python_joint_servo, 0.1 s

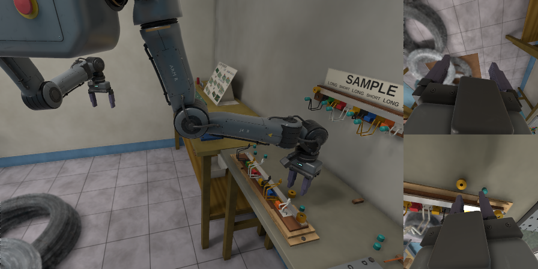R joints 2 9 80 77 -2 -86 -34, 118 -685 887, 0 -1 -100, -70 -72 0, 38. L joints 14 -4 7 89 -24 -104 17, 505 239 1001, 0 0 -100, 0 -100 0, 94. Torso joints 637. Base. Camera -493 -440 1387, 88 13 -46, 15 -99 0
right.servo_j([0.027, 0.163, 1.397, 1.340, -0.029, -1.498, -0.597])
right.gripper.move(0.038)
left.servo_j([0.244, -0.070, 0.131, 1.561, -0.423, -1.815, 0.302])
left.gripper.move(0.094)
torso.move(0.637)
base.move(0.000, 0.000, 0.000)

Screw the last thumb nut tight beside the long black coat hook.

right.servo_j([0.037, 0.189, 1.335, 1.260, -0.054, -1.454, -0.618])
left.servo_j([0.243, -0.071, 0.132, 1.562, -0.423, -1.815, 0.301])
